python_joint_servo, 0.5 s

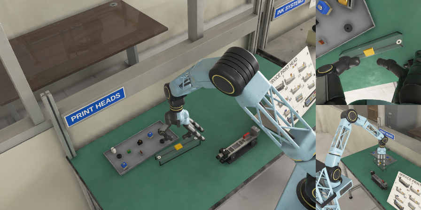R joints -12 40 -26 103 31 51 108, 701 -48 92, -7 13 -99, -75 -66 -3, 43, tips 0 -34 158, 30 125 157, 0 32 160, -30 119 162. Torso joints 478. Base. Camera 107 789 1279, 47 -56 -68, -81 -57 -8
arm.servo_j([-0.211, 0.699, -0.456, 1.791, 0.539, 0.882, 1.878])
arm.gripper.move(0.043)
arm.move_thumb(0.000, -0.034, 0.158)
arm.move_index(0.030, 0.125, 0.157)
arm.move_middle(0.000, 0.032, 0.160)
arm.move_ring(-0.030, 0.119, 0.162)
torso.move(0.478)
base.move(0.000, 0.000, 0.000)

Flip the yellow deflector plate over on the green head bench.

arm.servo_j([-0.186, 0.743, -0.396, 1.719, 0.386, 0.943, 1.599])
arm.move_ring(-0.030, 0.124, 0.157)
